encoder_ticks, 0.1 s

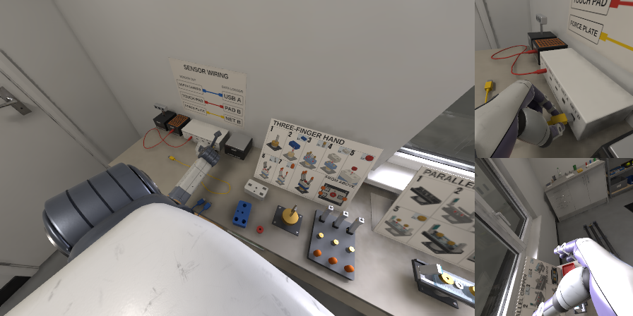R joints 11 147 17 141 -97 75 6, 429 -341 553, 86 -6 -50, -12 -99 -9, 96, tips 15 -12 123, 21 106 124, 4 106 125, -13 107 122, -28 104 102. L joints -7 19 14 100 -24 -64 110, 480 533 45, 62 13 -77, 15 -99 -5, 4, tips 16 -33 124, 16 -58 126, 7 -46 62, -10 -43 56, -22 -42 50. Torso joints 760. Base. Head 39 51. Camera 108 47 686, 49 40 -77, 63 -78 0
2177,3716,2242,3653,947,2907,2116,96,15,-12,123,21,106,124,4,106,125,-13,107,122,-28,104,102,1967,2268,2205,3185,1780,1322,3295,4,16,-33,124,16,-58,126,7,-46,62,-10,-43,56,-22,-42,50,760,0,0,2048,2489,2625

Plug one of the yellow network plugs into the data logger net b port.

2173,3718,2243,3650,946,2906,2117,96,15,-12,123,21,106,124,4,106,125,-13,107,122,-28,104,102,1975,2269,2204,3176,1780,1325,3295,0,19,-62,111,22,-28,110,7,-46,62,-10,-43,56,-22,-42,51,759,0,0,2048,2489,2625
